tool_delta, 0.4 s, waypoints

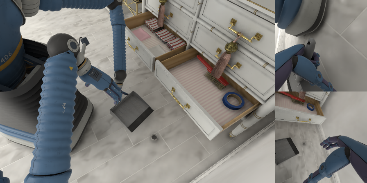R -162 523 372, -17 98 13, 92 20 -34, 116, tips 15 -27 139, 23 111 142, 6 111 142, -11 112 137. L -174 1055 664, 28 96 -6, 78 -20 59, 46, tips 11 29 137, 19 -34 67, 6 -31 68, -3 -15 71. Camera 1108, -3 82 57, 100 3 0

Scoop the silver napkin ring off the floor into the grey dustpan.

R500500500500500500500i500500500m500500500r500500500 L470523513507495529502t500499501i500499500m499498498r501502497
